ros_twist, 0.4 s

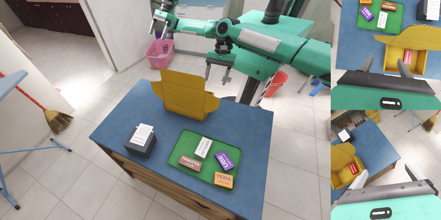R 471 -431 1112, 61 0 -79, -1 -100 0, 110. L 496 29 1039, 36 14 -92, 37 -93 0, 70. Base. Camera 969 343 1508, -33 -55 -77, -77 62 -12

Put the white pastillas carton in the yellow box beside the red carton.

right_twist: {linear: {x: -0.001, y: 0.001, z: 0.001}, angular: {x: 0.00, y: 0.00, z: 0.00}}
right_gripper: {position: 0.110}
left_twist: {linear: {x: 0.017, y: 0.185, z: 0.107}, angular: {x: -0.02, y: 0.04, z: -0.03}}
left_gripper: {position: 0.070}
cmd_vel: {linear: {x: 0.000, y: 0.000}, angular: {z: 0.000}}
